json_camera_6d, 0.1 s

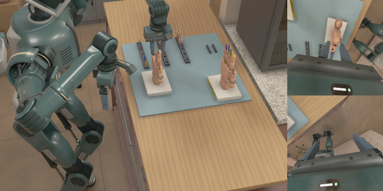R -114 -7 1421, 1 71 70, -15 70 -70, 110. L 58 -186 1788, 0 72 70, -98 15 -14, 32. Base. Camera 2215, 0 -71 -70
{"right": {"position": [-0.114, -0.007, 1.421], "rotation": [0.989, 0.100, -0.111, -0.149, 0.696, -0.703], "gripper": 0.110}, "left": {"position": [0.058, -0.186, 1.788], "rotation": [0.204, 0.683, -0.702, -0.979, 0.145, -0.143], "gripper": 0.032}, "base": [0.000, 0.000, 0.000]}

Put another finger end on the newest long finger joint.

{"right": {"position": [-0.114, -0.007, 1.421], "rotation": [0.989, 0.100, -0.111, -0.149, 0.696, -0.703], "gripper": 0.110}, "left": {"position": [0.063, -0.214, 1.796], "rotation": [0.204, 0.684, -0.701, -0.979, 0.146, -0.142], "gripper": 0.032}, "base": [0.000, 0.000, 0.000]}
